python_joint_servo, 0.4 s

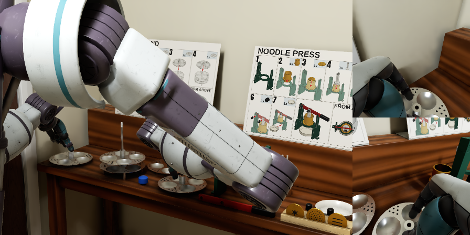R joints 42 43 -57 112 5 -88 126, 669 -201 47, 42 24 -87, 48 -87 -1, 14, tips 22 34 153, 23 83 155, 9 54 92. L joints 28 21 -13 100 0 -72 79, 774 276 71, 41 -32 -85, -62 -79 0, 18, tips 21 -31 153, 23 -85 155, 9 -54 93. Torso joints 557. Base. Camera -841 -627 625, 93 28 -24, 29 -96 1
right.servo_j([0.735, 0.742, -0.987, 1.958, 0.085, -1.541, 2.198])
right.gripper.move(0.014)
right.move_thumb(0.022, 0.034, 0.153)
right.move_index(0.023, 0.083, 0.155)
right.move_middle(0.009, 0.054, 0.092)
left.servo_j([0.491, 0.367, -0.233, 1.739, 0.002, -1.262, 1.373])
left.gripper.move(0.018)
left.move_thumb(0.021, -0.031, 0.153)
left.move_index(0.023, -0.085, 0.155)
left.move_middle(0.009, -0.054, 0.093)
torso.move(0.557)
base.move(0.000, 0.000, 0.000)

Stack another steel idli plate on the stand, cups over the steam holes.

right.servo_j([0.726, 0.735, -0.993, 1.941, 0.070, -1.525, 2.205])
right.gripper.move(0.006)
right.move_thumb(0.022, 0.040, 0.153)
right.move_index(0.023, 0.079, 0.155)
right.move_middle(0.008, 0.054, 0.092)
left.servo_j([0.491, 0.367, -0.233, 1.737, 0.003, -1.261, 1.373])
left.gripper.move(0.019)
left.move_thumb(0.022, -0.031, 0.153)
left.move_middle(0.008, -0.054, 0.093)
